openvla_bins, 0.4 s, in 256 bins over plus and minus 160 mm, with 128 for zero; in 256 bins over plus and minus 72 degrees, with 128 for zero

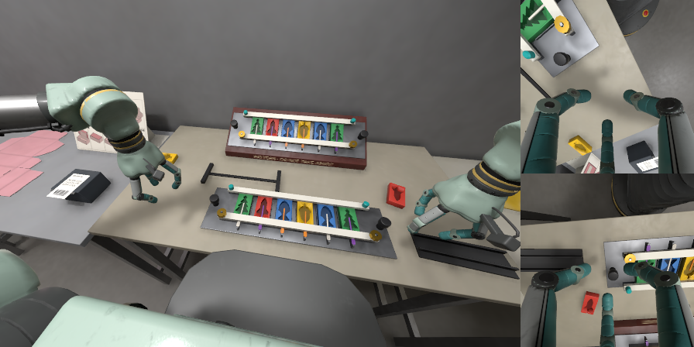R 392 120 408, 0 68 73, -73 -50 47, 55, tips 0 -35 146, 31 18 146, -30 18 146. L -277 41 484, 0 68 73, -19 72 -67, 55, tips 0 35 146, 30 -18 146, -31 -18 147. Base. Camera 540, 0 -69 -73

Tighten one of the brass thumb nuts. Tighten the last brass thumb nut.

done
